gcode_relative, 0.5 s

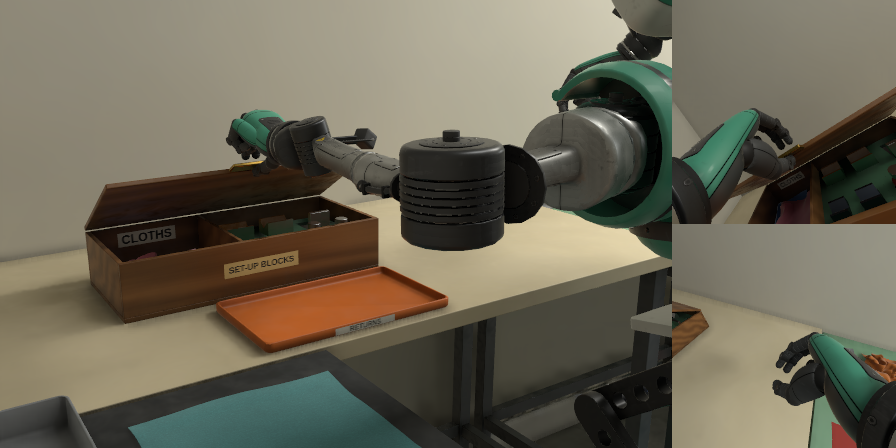R 495 -210 242, 0 51 -86, 100 0 0, 18, tips 15 31 124, 24 63 125, 6 63 125, -10 41 66, -21 39 60. L 542 450 212, 74 0 -67, -67 0 -74, 16, tips 15 -31 125, 24 -62 125, 6 -62 125, -10 -40 66, -22 -39 59. Base. Camera -514 946 434, 82 -50 -27, -52 -85 -1

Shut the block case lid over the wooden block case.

T1 G91 G1 X0.0 Y0.0 Z0.0 A0.0 B0.0 C0.0 S18.1
T2 G91 G1 X-16.6 Y0.2 Z-31.7 A0.0 B-3.0 C0.2 S14.0
